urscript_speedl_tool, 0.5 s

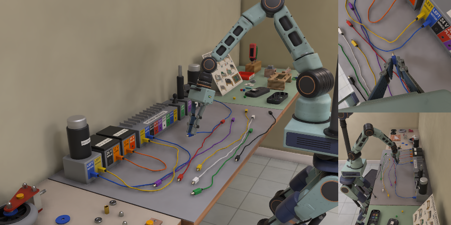R 79 581 1455, -29 93 -25, -66 0 75, 12. Base. Camera 661, -1 33 95, 100 3 0

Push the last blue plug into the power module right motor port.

speedl(in_tool([-0.063, 0.108, -0.034, -0.27, 0.00, 0.68]), a=5)
rq_move(254)
set_base([0.000, 0.000, 0.000])
